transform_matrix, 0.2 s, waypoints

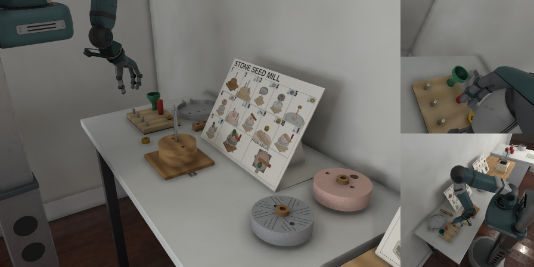R 367 155 168, -1 1 -100, 92 40 0, 45, tips 15 17 124, 24 75 125, 6 78 125. Base. Camera -145 -1094 579, 49 76 -42, 83 -56 -5
matrix: -0.401 0.916 -0.006 0.367 0.916 0.401 0.005 0.155 0.007 -0.004 -1.000 0.168; gripper: 0.045; thumb: 0.015 0.017 0.124; index: 0.024 0.075 0.125; middle: 0.006 0.078 0.125
base: 0.000 0.000 0.000

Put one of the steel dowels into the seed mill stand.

matrix: -0.299 0.954 -0.006 0.452 0.954 0.299 0.001 0.139 0.003 -0.006 -1.000 0.148; gripper: 0.024; thumb: 0.015 0.029 0.124; index: 0.023 0.064 0.125; middle: 0.006 0.063 0.125
